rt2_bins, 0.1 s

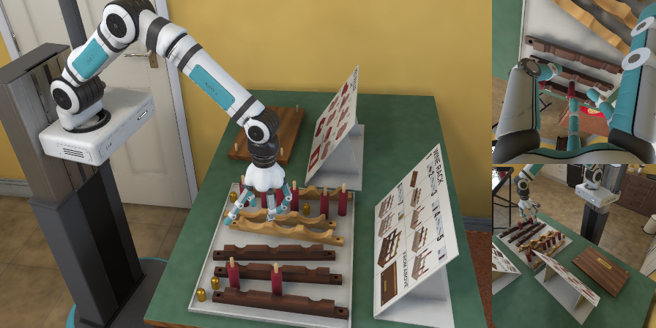R 665 -71 201, 1 -5 -100, 95 -30 2, 56, tips 0 -44 147, 112 -36 130, 19 26 147, -19 26 147, -112 -37 130. Base. Camera 1023 -928 1043, -34 73 -60, 92 38 -7

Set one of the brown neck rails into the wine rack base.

0 137 117 124 128 125 102 184 128 131 129 128 128 128 128 127 129 129 127 129 128 128 128 128 128 128
